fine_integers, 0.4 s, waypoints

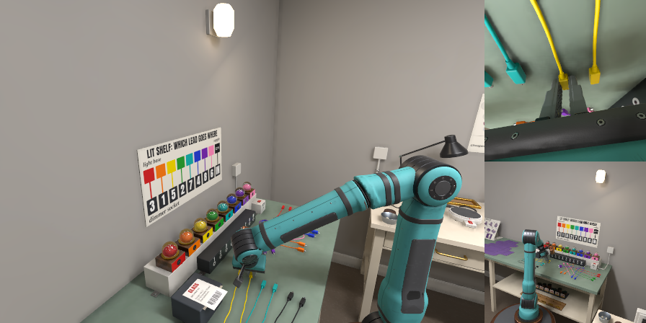R 491 230 17, 25 -43 -87, 87 50 0, 12. Camera 6 828 681, 64 -71 -29, -74 -67 1
49117,23042,1730,13347,23136,-3533,1183

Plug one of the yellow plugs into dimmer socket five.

51522,20486,5661,10960,24187,-2931,0
